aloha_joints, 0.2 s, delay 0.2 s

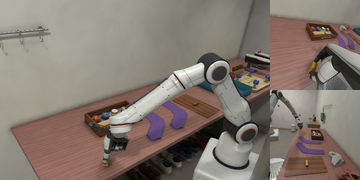R joints -43 29 99 -55 67 117, 573 319 69, 13 22 -97, 40 -90 -15, 22, tips 21 36 176, 21 95 178, 9 62 96, -14 58 86, -30 58 77. Torso joints 486. Camera 62 1028 871, 43 -79 -45, -86 -51 7
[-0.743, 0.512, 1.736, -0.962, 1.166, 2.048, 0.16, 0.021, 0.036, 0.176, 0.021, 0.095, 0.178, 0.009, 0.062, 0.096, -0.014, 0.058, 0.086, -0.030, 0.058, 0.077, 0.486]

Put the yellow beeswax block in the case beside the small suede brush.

[-0.577, 0.340, 1.895, -0.948, 0.995, 1.844, 0.05, 0.023, 0.053, 0.173, 0.024, 0.079, 0.174, 0.009, 0.062, 0.090, -0.014, 0.059, 0.080, -0.030, 0.059, 0.073, 0.486]
